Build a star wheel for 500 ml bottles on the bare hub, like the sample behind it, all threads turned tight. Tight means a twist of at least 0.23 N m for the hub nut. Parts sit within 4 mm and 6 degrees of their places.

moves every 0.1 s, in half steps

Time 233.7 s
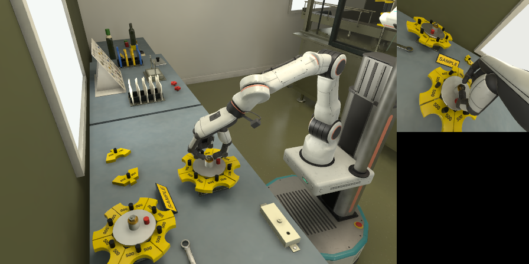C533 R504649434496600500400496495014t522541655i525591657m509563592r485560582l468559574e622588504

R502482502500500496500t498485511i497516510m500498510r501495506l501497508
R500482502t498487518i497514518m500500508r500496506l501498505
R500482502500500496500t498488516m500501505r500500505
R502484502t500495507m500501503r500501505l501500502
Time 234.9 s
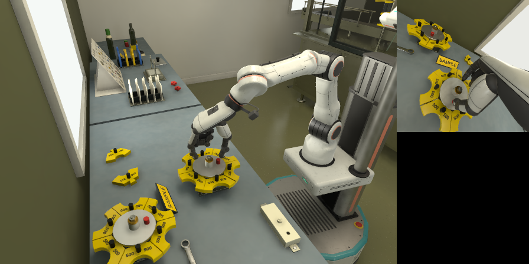C533 R504644434500600500400500495045t521521674i521614677m509562605r486557594l470556584e620589503

R509452511482500500500t501496501
R516438516474500501500t499499500
R531432527472500499500
R544436534472500499500
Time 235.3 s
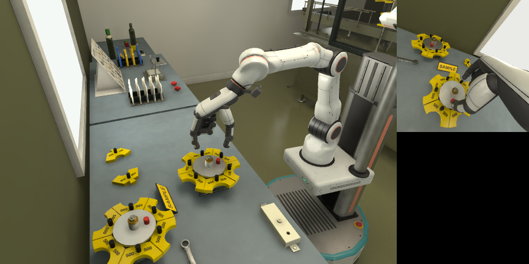C533 R506633436500599485400500495052t522516676i522617678m509562605r486557594l470556584e626586509

R552440539472500499500
R556450540476500499500
R552458537478500498500
R545466529482500498500
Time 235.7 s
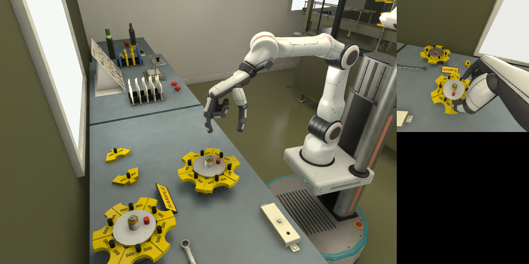C533 R519620443501593464400499495053t521515677i522617678m509562605r486557594l470556584e641584519

R530478521488500497500
R518486514494500497500
R507494507498500498500
hold
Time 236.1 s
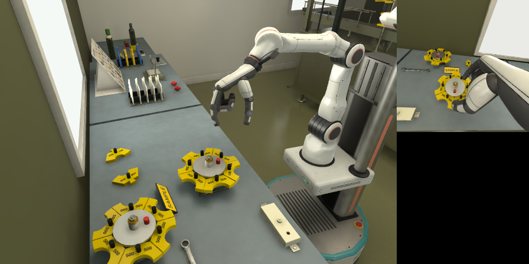C533 R524616446502591458400500495053t521515677i522617678m509562605r486557594l470556584e647584522

hold
hold
hold
hold
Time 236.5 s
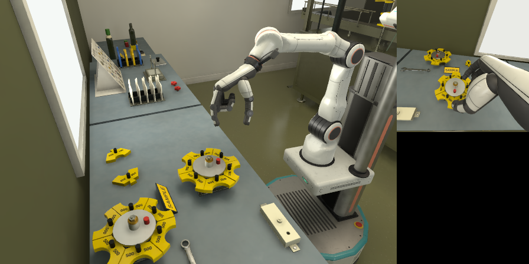C533 R524616446502591458400500495053t521515677i522617678m509562605r486557594l470556584e647584522

hold
hold
hold
hold
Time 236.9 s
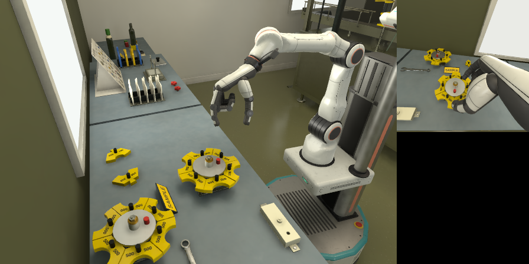C533 R523616446502591458400500495053t521515677i522617678m509562605r486557594l470556584e647584522

hold
